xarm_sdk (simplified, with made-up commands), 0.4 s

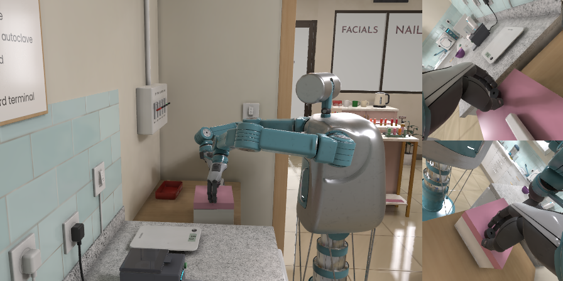R 508 -90 981, 0 0 -100, -44 90 0, 32, tips 15 24 125, 22 70 125, 4 71 125. L 495 93 981, 0 0 -100, -8 -100 0, 31, tips 15 -24 124, 21 -69 125, 4 -71 125. Base. Camera 369 1535 1508, 9 -98 -20, -100 -10 1
right.set_servo_cartesian([508.2, -90.1, 981.2, 179.9, 0.1, -154.2])
right.set_gripper_position(282)
right.move_thumb(15.4, 23.7, 124.6)
right.move_index(21.7, 70.5, 125.4)
right.move_middle(3.9, 70.7, 125.0)
left.set_servo_cartesian([495.0, 93.2, 980.7, 179.9, -0.1, -4.5])
left.set_gripper_position(276)
left.move_thumb(14.8, -24.0, 124.4)
left.move_index(21.3, -69.5, 125.4)
left.move_middle(3.6, -70.8, 125.4)
base.move(0.0, 0.0, 0.0)

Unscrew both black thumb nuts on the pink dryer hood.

right.set_servo_cartesian([507.3, -88.7, 981.0, 179.7, 0.2, -198.1])
right.set_gripper_position(310)
right.move_thumb(15.7, 20.8, 124.5)
right.move_index(20.7, 71.3, 125.4)
right.move_middle(3.9, 70.9, 125.8)
left.set_servo_cartesian([494.0, 91.5, 981.5, 180.0, -0.1, -48.2])
left.set_gripper_position(305)
left.move_thumb(14.8, -22.0, 124.4)
left.move_index(21.3, -70.8, 125.4)
left.move_middle(3.6, -71.2, 125.3)
base.move(-0.1, -0.1, 0.0)
